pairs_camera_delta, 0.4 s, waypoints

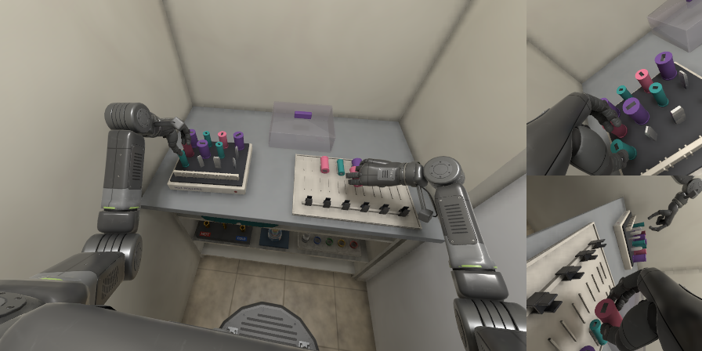R 302 12 698, -7 3 100, -100 -6 -7, 24, tips 15 27 124, 24 66 125, 7 66 125, -10 40 59, -21 39 54. L -261 -93 712, 6 61 79, -15 79 -59, 33, tips 14 -24 124, 23 -71 125, 6 -72 125, -10 -42 58, -22 -41 53. Base. Head 9 51. Camera 643, 0 -63 -78

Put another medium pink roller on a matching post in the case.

R: position x=-62 y=-16 z=-30 rotation rx=+7.8 ry=-15.9 rz=-4.7 grip=-15 thumb thumb_x=+2 thumb_y=+24 thumb_z=-8 index index_x=-2 index_y=-13 index_z=-4 middle middle_x=-1 middle_y=-12 middle_z=-5 ring ring_x=+0 ring_y=+1 ring_z=-3 little little_x=+0 little_y=+1 little_z=-3 | L: position x=+78 y=-6 z=-38 rotation rx=-4.5 ry=+18.4 rz=+4.0 grip=+6 thumb thumb_x=+1 thumb_y=+4 thumb_z=+0 index index_x=+0 index_y=-3 index_z=+0 middle middle_x=+0 middle_y=-3 middle_z=+0 ring ring_x=+0 ring_y=+1 ring_z=+5 little little_x=+0 little_y=+1 little_z=+4 | base forward=+0 left=+0 turn_left=+0.0 | head pan=-0.2 tilt=+0.0
